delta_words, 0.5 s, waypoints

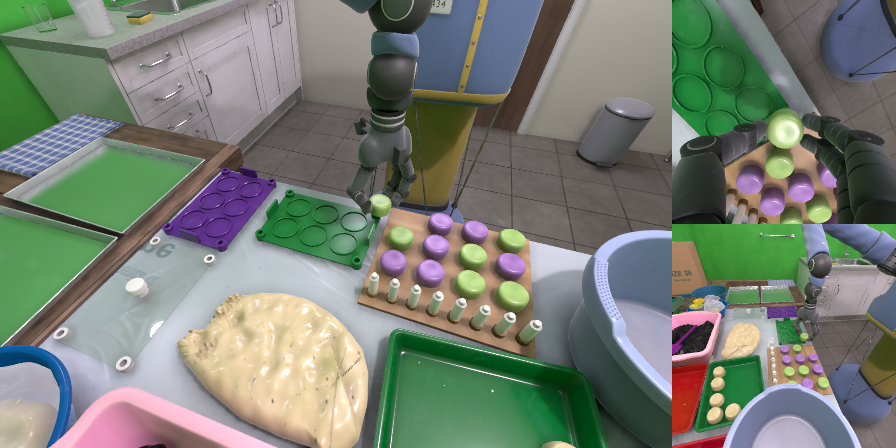R 85 453 505, 0 100 -1, 85 0 52, 43, tips 0 -33 176, 15 32 178, -15 33 178. Camera 520, -2 72 69, 100 2 0

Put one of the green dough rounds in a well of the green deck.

R left 110 up 4 away 14 tipaway 0 close 15t500502499i500498500m500497499
